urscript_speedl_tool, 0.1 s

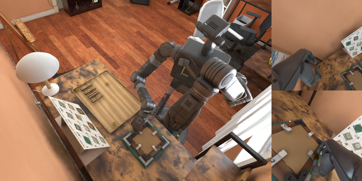R 111 1090 452, 0 100 0, -57 0 -82, 14, tips 16 27 107, 18 65 108, 7 45 64, -10 43 58, -22 42 52. L 175 524 258, 0 100 0, 75 0 66, 6, tips 17 -32 106, 18 -62 108, 6 -43 74, -10 -41 66, -22 -39 59. Base. Camera 1145, 7 81 59, 100 -8 0

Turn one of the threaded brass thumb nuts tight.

speedl(in_tool([0.000, 0.002, -0.003, 0.01, 0.02, -0.88]), a=5) # right
rq_move(206) # right
set_thumb([0.000, 0.000, 0.000]) # right
set_index([-0.005, 0.013, 0.000]) # right
set_middle([0.000, -0.005, 0.029]) # right
set_ring([0.002, -0.017, 0.020]) # right
set_little([0.004, -0.010, 0.015]) # right
speedl(in_tool([0.006, -0.001, 0.000, 0.00, 0.00, 0.00]), a=5) # left
rq_move(240) # left
set_thumb([0.000, 0.000, 0.000]) # left
set_index([0.000, 0.000, 0.000]) # left
set_middle([0.000, 0.000, 0.000]) # left
set_ring([0.000, 0.000, 0.000]) # left
set_little([0.000, 0.000, 0.000]) # left
set_base([0.000, 0.000, 0.00])
